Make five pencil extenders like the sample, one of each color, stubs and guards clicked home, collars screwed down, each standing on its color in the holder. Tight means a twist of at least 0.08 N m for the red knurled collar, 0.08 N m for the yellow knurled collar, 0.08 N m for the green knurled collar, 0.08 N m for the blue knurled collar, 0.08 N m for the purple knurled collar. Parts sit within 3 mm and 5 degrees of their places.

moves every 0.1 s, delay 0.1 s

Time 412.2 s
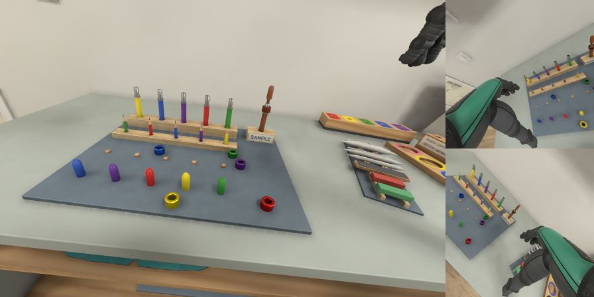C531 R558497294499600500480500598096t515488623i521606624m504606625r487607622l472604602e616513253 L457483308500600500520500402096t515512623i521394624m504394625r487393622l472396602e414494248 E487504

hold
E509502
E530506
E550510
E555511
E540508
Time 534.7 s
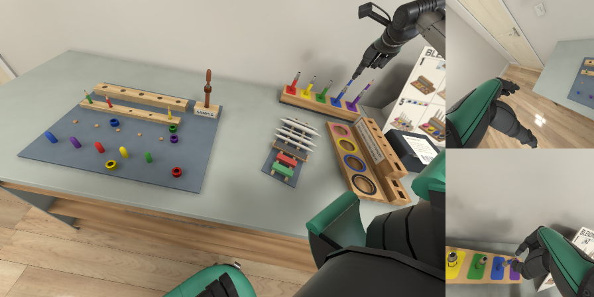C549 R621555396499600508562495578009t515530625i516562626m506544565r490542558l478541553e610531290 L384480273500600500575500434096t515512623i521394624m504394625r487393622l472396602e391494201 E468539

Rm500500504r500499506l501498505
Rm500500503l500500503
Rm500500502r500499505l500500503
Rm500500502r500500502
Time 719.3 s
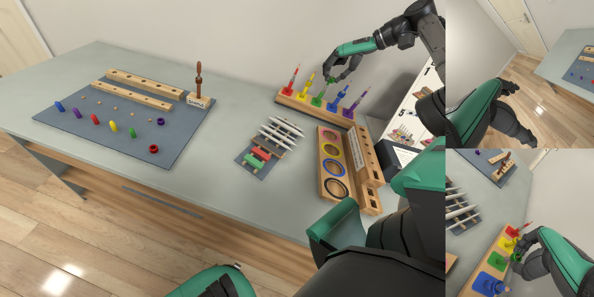C549 R602566395505599510412500547016t515531624i523561625m507562625r490543556l478541551e599531304 L384482274500600500575500434096t515512623i521394624m504394625r487393622l472396602e391494201 E468539

R499504501
R500504502
R500504502
R500504501
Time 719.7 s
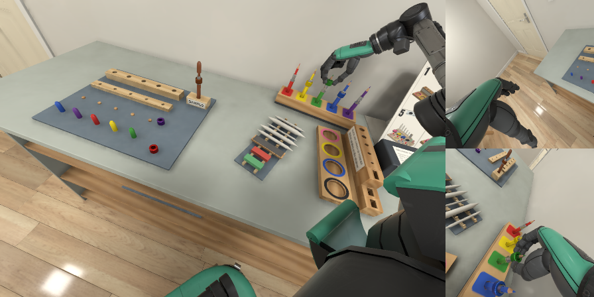C549 R602568396505599510412499547016t515531624i523561625m507562625r490543556l478541551e598531305 L384482274500600500575500434096t515512623i521394624m504394625r487393622l472396602e391494201 E468539

R500504499
hold
hold
hold
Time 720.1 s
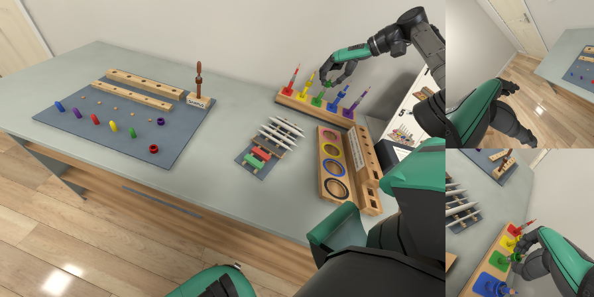C549 R602569396505599510412499548016t515531624i523561625m507562625r490543556l478541551e599532304 L384482274500600500575499434096t515512623i521394624m504394625r487393622l472396602e391494201 E468539

R500505500
R500510499
R500510499
R500506500
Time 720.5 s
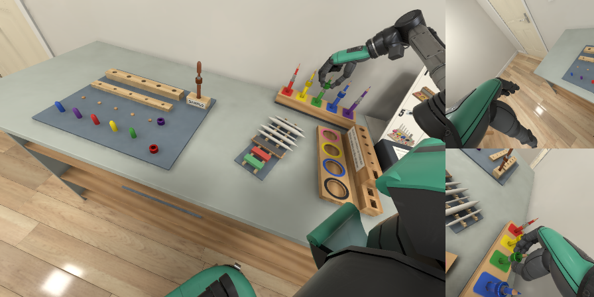C549 R602572396505599510412500548016t515531624i523561625m507562625r490543556l478541551e600532303 L384482274500600500575499434096t515512623i521394624m504394625r487393622l472396602e391494201 E468539

hold
R500500500
hold
hold
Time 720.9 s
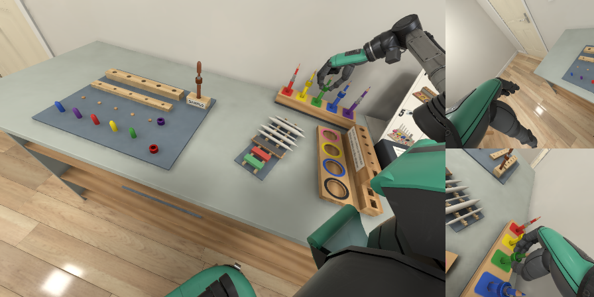C549 R602573396505599510412499547016t515531624i523561625m507562625r490543556l478541551e599532304 L384482274500600500575499434096t515512623i521394624m504394625r487393622l472396602e391494201 E468539

R500500500t502509498i500496499m499494498
R500500500500504500500t502510498
R500500500500519499500m499494497
R499500500500535499500t501510497
R499500499500543500500m500496498
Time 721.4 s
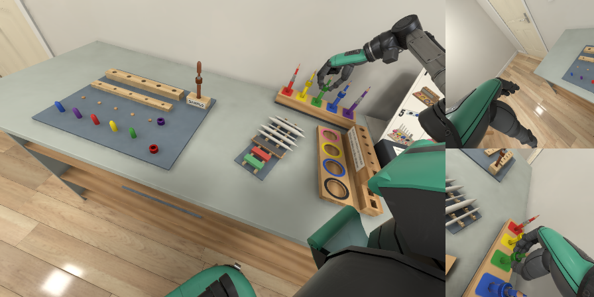C549 R602573396507599508422500563015t516532624i524561625m505561625r490543556l478541551e606532296 L384482274501600500575499434096t515512623i521394624m504394625r487393622l472396602e391494200 E468539

R499500500501546500500
R498500501501547500500
R498500501501548500500
R499500501500549500500
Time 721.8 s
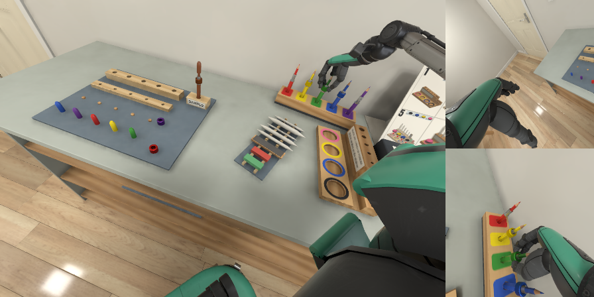C549 R601573396510600502477500597015t515532624i524561625m505561625r490543556l478541551e611530288 L384482274500600500575499434096t515512623i521394624m504394625r487393622l472396602e391494201 E468539

R499499501500552499500
R499499502500555499500
R499499502500557499500
R500499502500558498500
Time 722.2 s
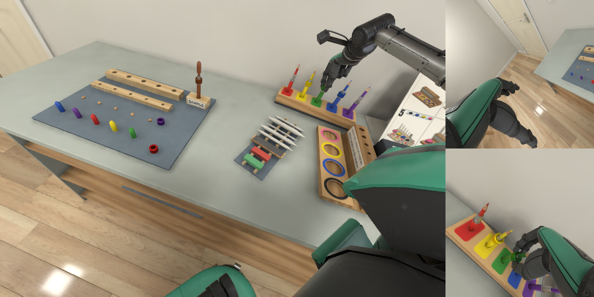C549 R601573396507600494550502586015t515532624i524562625m505561625r490543556l478541551e606532296 L384482274500600500575500434096t515512623i521394624m504394625r487393622l472396602e391494201 E468539

R500498502500558498500e461511541
R500498501500557499500
R499498500500541499500
R499499499499519499500i499495498
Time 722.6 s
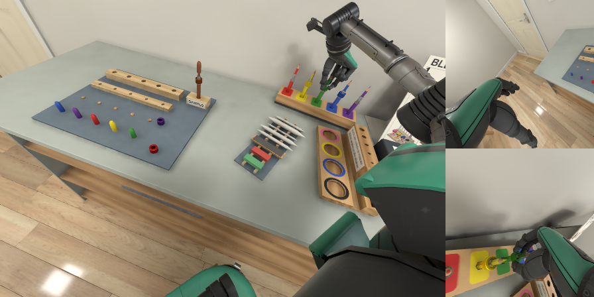C549 R601573396500600490597502524015t515532624i524562625m505561625r490543556l478541551e590535312 L384482274500600500575500434096t515512623i521394624m504394625r487393622l472396602e391494200 E468539

R500499499499505499500
Rt502506499i499496499m500496499
Rt502505499i499497499m500497499
R499499500500499500500t501502500i499499500m500499500
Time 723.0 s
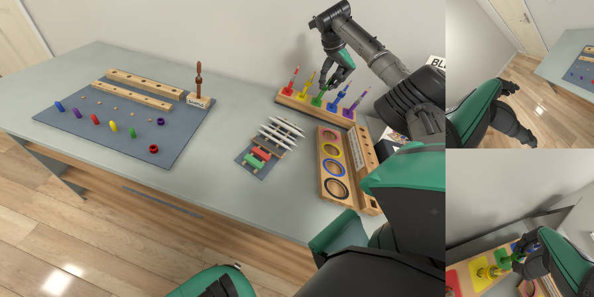C549 R601573396500599489599502515015t515532624i524562625m505561625r490543556l478541551e588536313 L384482274500600500575500434096t515512623i521394624m504394625r487393622l472396602e391494201 E468539

R499499500500497500500t500500499i500500499m500500499
R500499500500482500500t500499500i500501500m500501500
R500500500500461500500t500498500i500501500m500502500
R500500498500448500500i500502500m500502500
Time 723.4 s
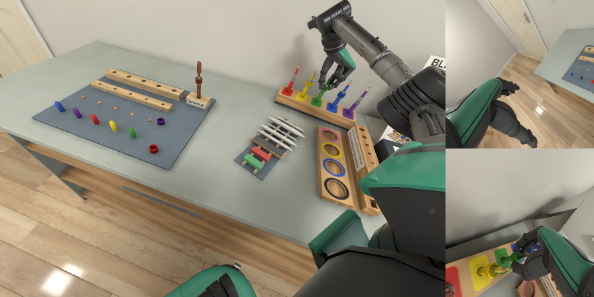C549 R601573396502599490594501533018t515530624i524563625m505563625r490543556l478541551e596535307 L384482274501600500575499434096t515512623i521394624m504394625r487393622l472396602e391494200 E468539

R500500497499444500500
R499500498499443500500
R499500498500442501500i500501500m500501500r500499502l500499501
R500499498500445501500t500499500r500498504l500499503e518493473
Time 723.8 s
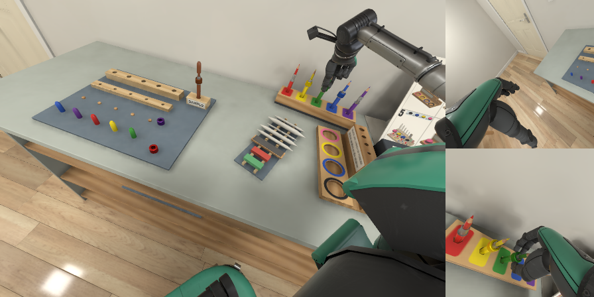C549 R601574396511599494541501591020t515529624i524564625m505564625r490543556l478541551e609530292 L384482274501600500575499434096t515512623i521394624m504394625r487393622l472396602e391494201 E468539

R501499498501448501500
R502499499501450502500m501501500r500499504
R503500499501452502500i499501500r500499504l501498503
R502499500501452501500r500499504
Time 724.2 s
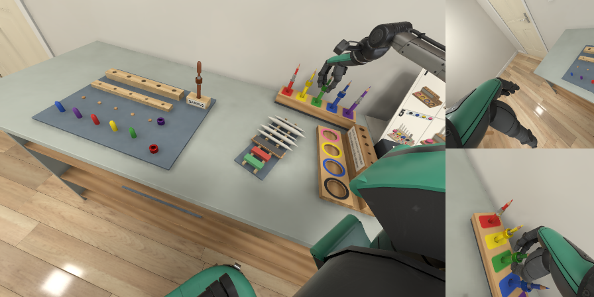C549 R601573396511599504468500595022t515528624i524565625m506565625r490541560l478540554e611530288 L384482274501600500575499434096t515512623i521394624m504394625r487393622l472396602e391494201 E468539

R501499500501453501500r500500502l501499503
R501499500500454501500r500500502
R501499500500464501500r500500502l500500502
R499500500500481500500l500500502
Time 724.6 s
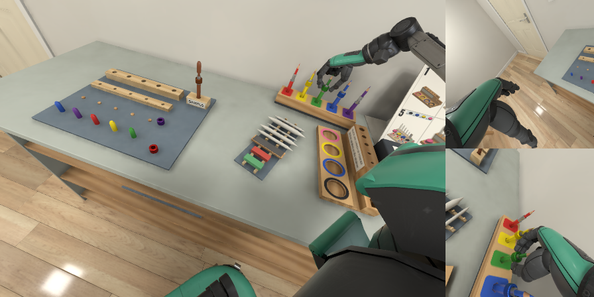C549 R602573396506599511416499555023t515528624i523566625m506566625r490541564l479539557e602533301 L384482274500600500575500434096t515512623i521394624m504394625r487393622l472396602e391494201 E468539

R500500499500495500500r500500502
Rl500500501
Rt500499500l500500501
Rt500504500i500496500m500496500
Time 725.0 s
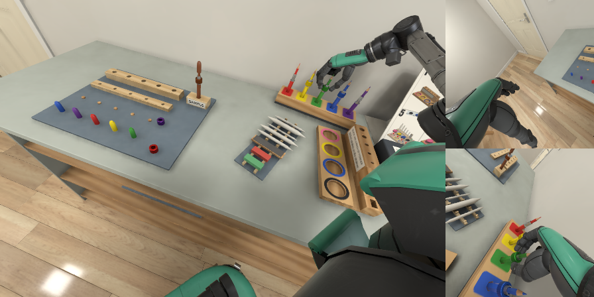C549 R602573396505599512412498547023t515528624i523566625m506566625r490540566l479539559e601533302 L384482274500600500575500434096t515512623i521394624m504394625r487393622l472396602e391494201 E468539

R500500499500502500500
R500500499500513499500m500496500
R500500499499530499500t500499500i500496500m500501500
R499500500500542500500t500502500i500499500m500499500
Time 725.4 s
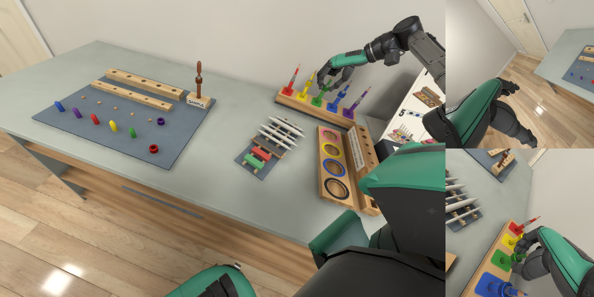C549 R602573395507599511419500558018t515530624i524563625m506563625r490541566l478539559e606532296 L384482274501600500575499434096t515512623i521394624m504394625r487393622l472396602e391494200 E468539

R499500500500547500500t501507499i500499500m500497499r500500498l501501499
R499500501500548500500t501512497i499498499m500494498r500500497l501500497e512496481
R499500502501548500500i499496498m499493497
R499499502501549500500t501511497i499494498m499491497r500500497l501500497
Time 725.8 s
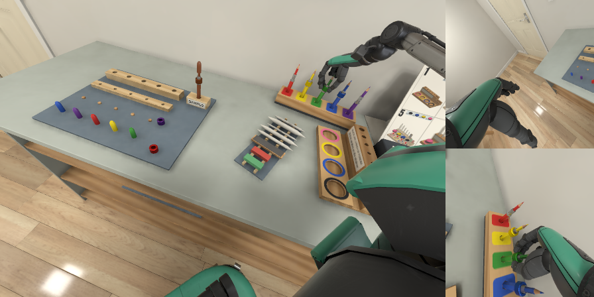C549 R601574396511599503472500596015t515533624i524562625m507564626r490541564l479539558e611530288 L384482274500600500575499434096t515512623i521394624m504394625r487393622l472396602e391494201 E468539

R500499501500551500500t501510497r500500497l501501497
R500499502500554500500
R501499502500556499500i499496499m500492497r500500497l500500498
R501498502500557499500l500500498
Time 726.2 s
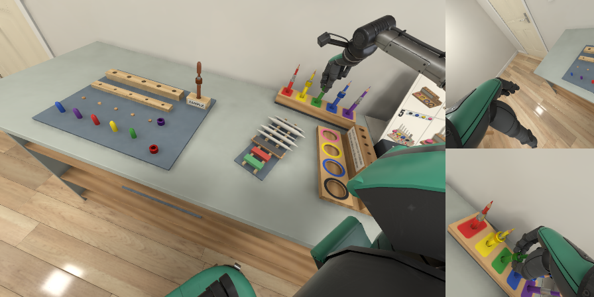C549 R601574396509599494545501589015t515533624i524561625m506563625r490540561l480540554e606532295 L384482274500600500575500434096t515512623i521394624m504394625r487393622l472396602e391494201 E468539

R501498501499558499500r500500497l500500498
R501498500499558499500
R500498499499547499500e456503537
R499499499499525500500r499501498l500501499
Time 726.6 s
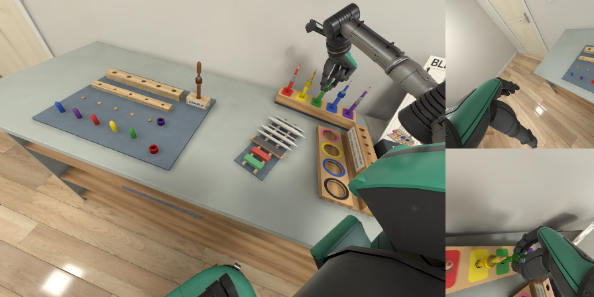C549 R601574396501599489596502528015t515532624i523561625m506563625r491540558l479540552e590536311 L384482274500600500575500434096t515512623i521394624m504394625r487393622l472396602e391494200 E468539

R499498499499508500500t500509497i500497499m500494497
R500499498t500508498m500494498
Ri500498500r500502499l500501499
Rt501510497i499497499
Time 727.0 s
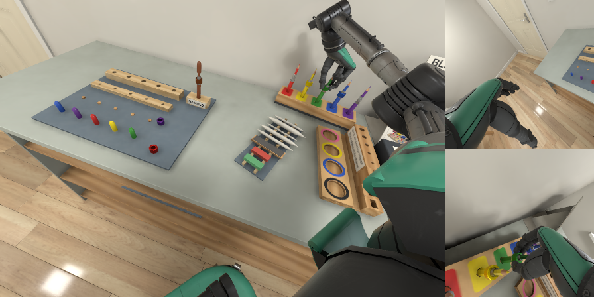C549 R601573396499599488599502515015t515532624i524561625m507563625r490541557l479541551e587535313 L384482274500600500575500434096t515512623i521394624m504394625r487393622l472396602e391494200 E468539

Rt500508498i500498500l500501500
Rt500506499i500499500m500496499
R500499499500499500500t500501500m500499500r500499500
R500500500500493500500t500499500i500501500m500501500l500499500
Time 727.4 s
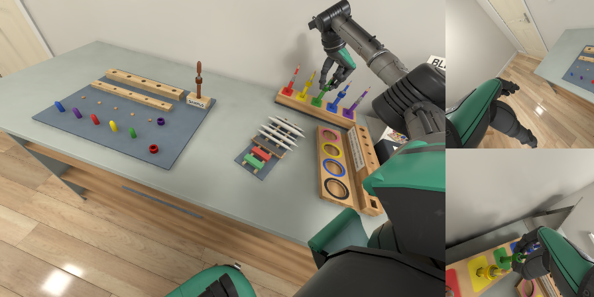C549 R601573396500599487599502515016t515532625i524561625m507563626r490543556l478542551e588535313 L384482274500600500575499434096t515512623i521394624m504394625r487393622l472396602e391494200 E468539

R500500500500473500500t500499500i500501500
R500500499501454500500t500498500i500502500m500502500
R500500497501445500500t500498500i500503500m500503500
R499499496500443500500t500498500
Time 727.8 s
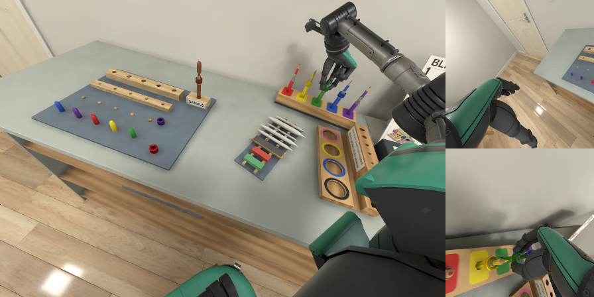C549 R601573396506599490582501557020t515529625i524563625m507565626r490542556l478541551e602534301 L384482274501600500575499434096t515512623i521394624m504394625r487393622l472396602e391494200 E468539

R499499497500443501500r500500502l501500501
R499500498501444501500i500501500m500500499
R500500498501447501500r500499505l501499505
R501500498501450501500e509500485
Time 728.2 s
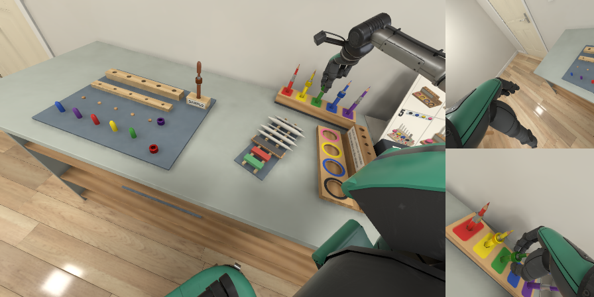C549 R601574396513599498515500599023t515528625i524565625m507567625r490542558l478541552e611529288 L384482274501600500575499434096t515512623i521394624m504394625r487393622l472396602e391494201 E468539

R502499499501452502500r500500504l500499503
R502499499501452502500r500500503l500500502
R502499499501452501500l500500502
R501499500501453501500r500500502
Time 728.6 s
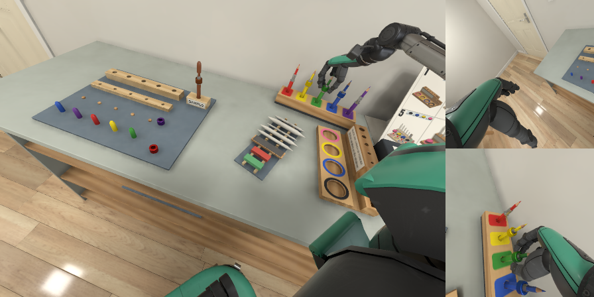C549 R602573395511599507448499585023t515528625i524565625m507567625r490541563l478540556e610531290 L384482274500600500575500434096t515512623i521394624m504394625r487393622l472396602e391494201 E468539

R501498501500455501500m500499500r500500502l500500502
R500499500500469501500
R499500499500487501500
Rr500499501l501500501
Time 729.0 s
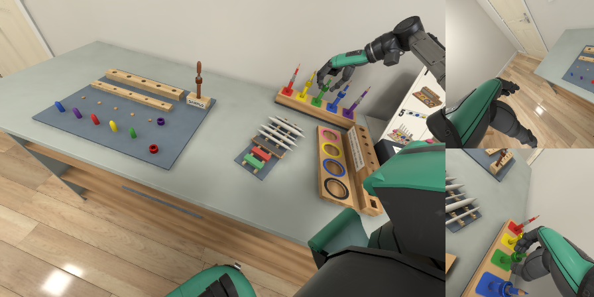C549 R602573395504599513412498547023t515528625i524565625m507566625r490541565l478540558e602533301 L384482274500600500575499434096t515512623i521394624m504394625r487393622l472396602e391494200 E468539

R500499499500500500500
hold
Rt500503500i500498500m500499500
R500501501500501500500t500506500i500495500m500495500
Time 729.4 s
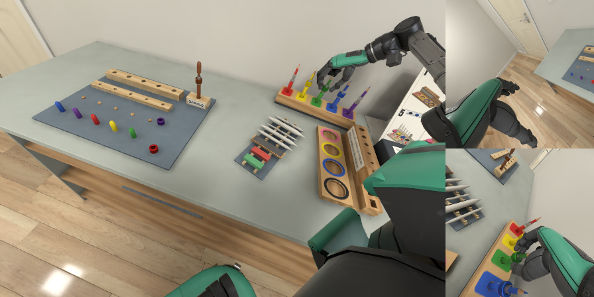C549 R602573395504599513412498547023t515528625i524565625m507566625r490540566l479540559e602533301 L384482274500600500575500434096t515512623i521394624m504394625r487393622l472396602e391494201 E468539

R500501501500503500500i500495500
R500501501500517499500i500495500m500498500
R500501501500535499500t500504499i499499500
R499501500500545500500t500509497i499498499m499497499r500501499l500500499
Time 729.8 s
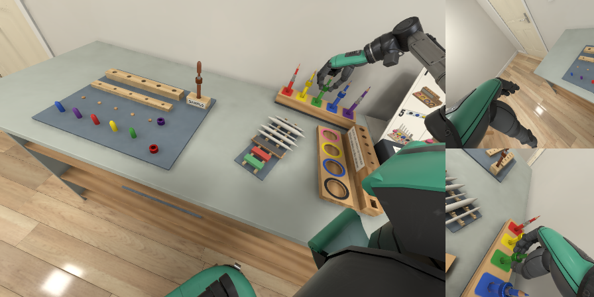C549 R602573396507599511421499561017t515531625i524561626m507563626r490540566l479540559e607532294 L384482274501600500575499434096t515512623i521394624m504394625r487393622l472396602e391494200 E468539

R498500500500547501500t501513496i499496498m499494498r500500497l500500497
R498500501500547500500i499495498m499493497
R499500502501548500500i499494498m500492497r500500497
R499499502501548500500r500500497l501500498
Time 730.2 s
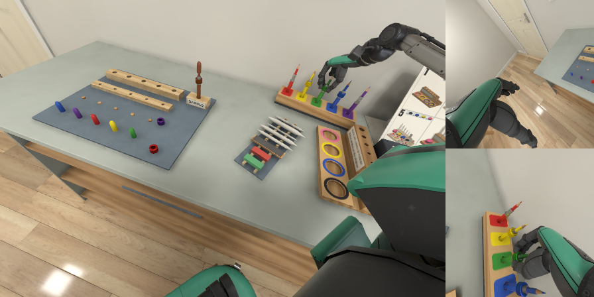C549 R601574396512599503477500597015t515533624i524561625m506564625r490540563l479540557e611529287 L384482274500600500575499434096t515512623i521394624m504394625r487393622l472396602e391494201 E468539

R500499502500550500500r500500497l501501498
R500499503500554499500r500500497l500501498
R500499503500557499500r500500497l500500498
R500499502500557499500
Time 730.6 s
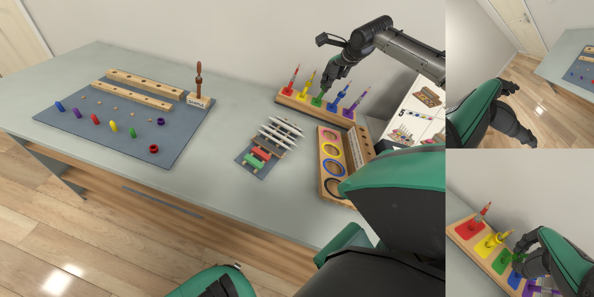C549 R601574396510599494549500587015t515533624i524560625m507563625r491540560l479540554e606532296 L384482274500600500575500434096t515512623i521394624m504394625r487393622l472396602e391494201 E468539

R501499501499557500500i499496499r500501498l500501498e460511543
R501498501499557500500
R500497500499543499500
R499500499499521499500t502512496r499501499l500501499
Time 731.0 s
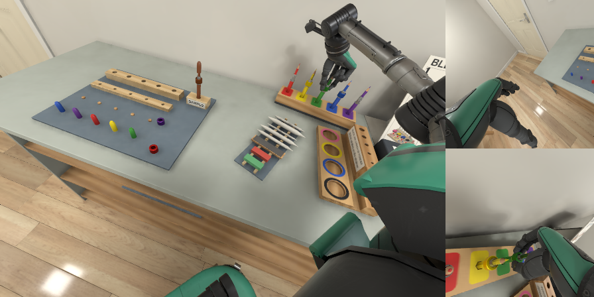C549 R601574397501599489597502526015t515532625i523560625m507563625r491541558l479541552e589536312 L384482274500600500575500434096t515512623i521394624m504394625r487393622l472396602e391494200 E468539

R500500499499506499500
R500500499
Rm499494498r500501499l500500499
R500500499500499500500t500505499i500498500m500497499
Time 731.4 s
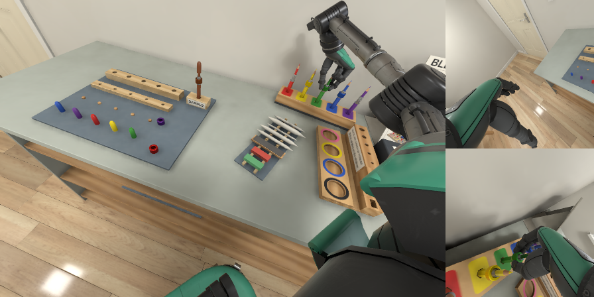C549 R601574397501599488599501515015t515533624i523561625m507563625r490541557l478542551e587536314 L384482274500600500575500434096t515512623i521394624m504394625r487393622l472396602e391494201 E468539

R500500499500498500500t499500500i500500499m501500500r500500501l500500501
R500500500500484500500t500499500i500501500m500501500r500499501l500500501
R499500500500463501500t500498500i500502500m500502500
R500499498500448501500t500498500i500503500m500502500
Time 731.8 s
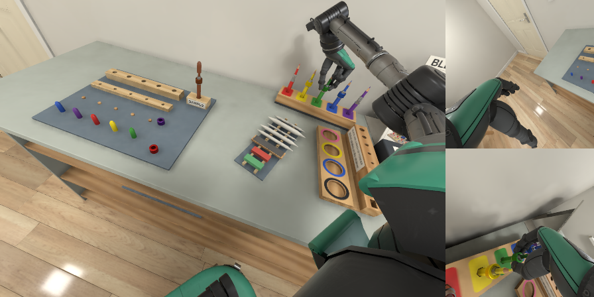C549 R601574397503599488595501531018t515531625i524562625m507564626r490541557l478542552e594536308 L384482274501600500575499434096t515512623i521394624m504394625r487393622l472396602e391494200 E468539

R500499497500443501500t500498500i500503500m500503500
R500499497500443501500t500498500m500501500
R499499498500443501500
R499500498501445501500i500501500r500499503l500500501
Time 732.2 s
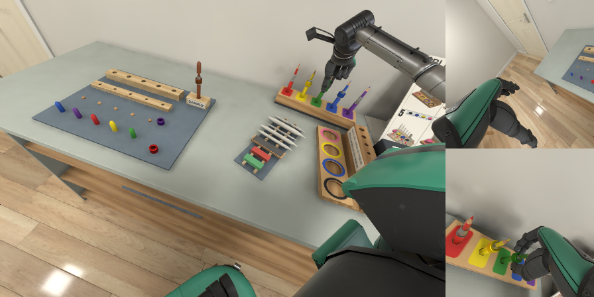C549 R601574396511599494543501590023t515528625i524565625m507567626r490541557l478542552e608531293 L384482274500600500575499434096t515512623i521394624m504394625r487393622l472396602e391494201 E468539

R500499498501448501500r500499506l501498504e512496481
R502499498501451502500
R502499499500452502500l501498505
R502499500500453501500r500500502l500499504
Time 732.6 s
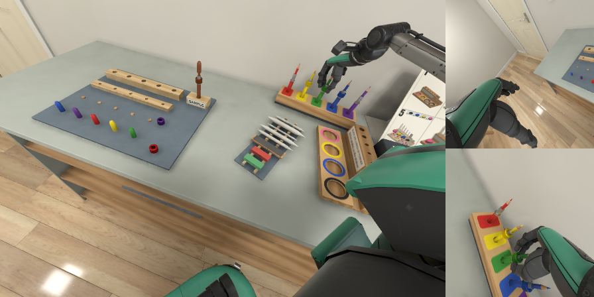C549 R601574396512599504471500596023t515528625i524565625m507566626r490540563l479540556e611530288 L384482274500600500575499434096t515512623i521394624m504394625r487393622l472396602e391494201 E468539

R501498500501454501500r500500502l500499503
R502498500501455501500r500500502
R501498500500461501500r500500502
R499500500500477501500
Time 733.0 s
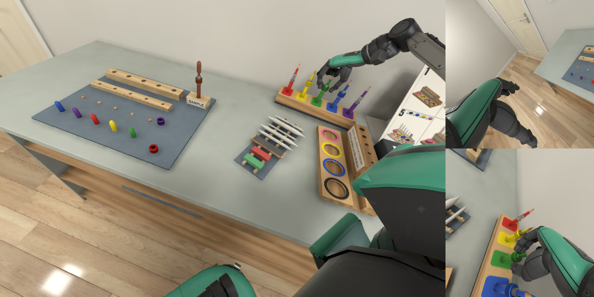C549 R602573396507599512419499558023t515528625i524566625m507566626r490540565l478539559e603533300 L384482274500600500575500434096t515512623i521394624m504394625r487393622l472396602e391494201 E468539

R499500500
hold
R500499499500500500500
hold
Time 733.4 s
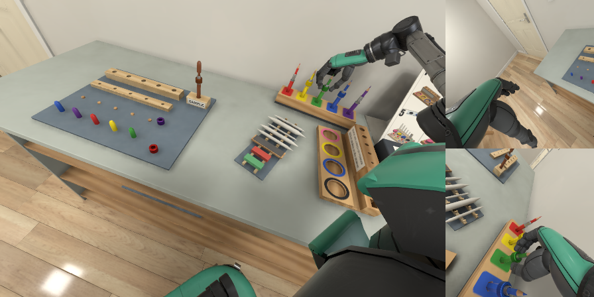C549 R602573396505599513412498547023t515528625i524566625m507566626r490540566l478539559e601533302 L384482274500600500575500434096t515512623i521394624m504394625r487393622l472396602e391494201 E468539

hold
R500500500499501500500t500505500i500496500m500495500
R501500499500505500500t500506500i500495500m500494500
R500500500500521499500m500494500
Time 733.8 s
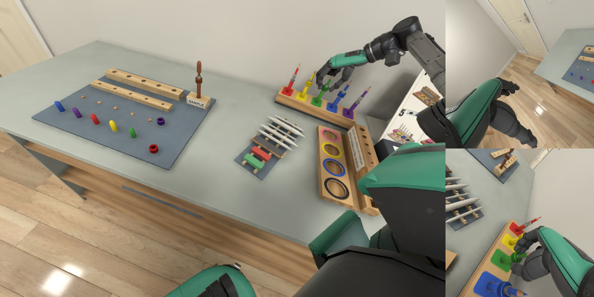C549 R602574396505599512412498548020t515530625i524564625m507564626r490540566l478539559e602533301 L384482274500600500575499434096t515512623i521394624m504394625r487393622l472396602e391494201 E468539

R500501499500537499500t500501499m500499499
R499501499500546500500t500506498m499497498
R498500500500548501500t501510497i499497499m499495498r500500498l501501498
R498500501501548500500t502513496i499495498m499493497r500500497e509496486
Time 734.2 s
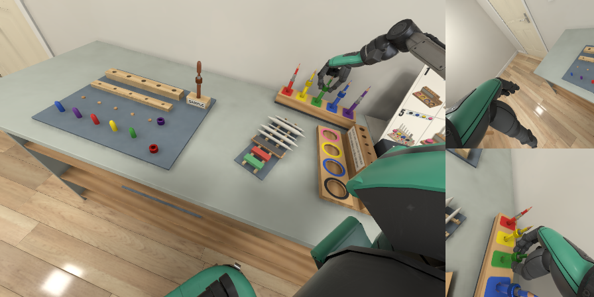C549 R602574396510599506449500586017t514531624i524562626m506563625r490540566l478539559e610529289 L384482274500600500575500434096t515512623i521394624m504394625r487393622l472396602e391494201 E468539

R499500502501547500500t502512497l501501497
R500499502501548500500r500500497
R500499502500551499500m500494498r500500497l500500498
R500499502500554499500r500500497l500500498
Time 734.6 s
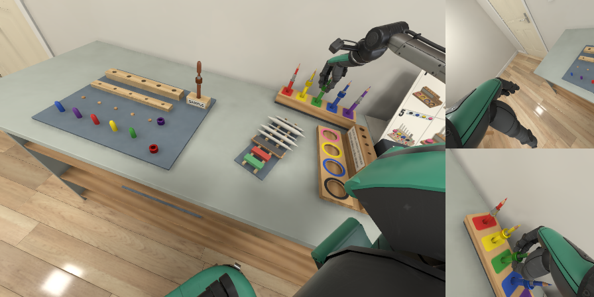C549 R601574396511599498515500599015t515532624i524562625m506562625r490540562l479540556e610530290 L384482274500600500575500434096t515512623i521394624m504394625r487393622l472396602e391494201 E468539

R500499502500557499500r500500497l500500498
R501499502500558499500
R501499502499558499500r500501497l500501498e458511543
R501498501499556499500
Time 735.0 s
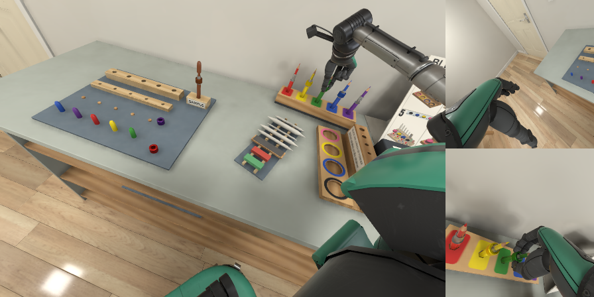C549 R601574396505599491582502557015t515532624i524562625m506562625r490540559l479540554e597535306 L384482274500600500575500434096t515512623i521394624m504394625r487393622l472396602e391494201 E468539

R500498500499539499500
R499499499499517499500r500501499l500501498
hold
hold
